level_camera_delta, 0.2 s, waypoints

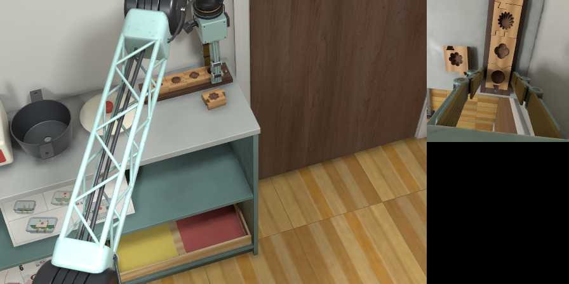R -79 1476 1550, 0 100 0, -29 0 96, 72. Camera 1521, -4 77 64, 100 5 0

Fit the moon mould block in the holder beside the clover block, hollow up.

R500486500
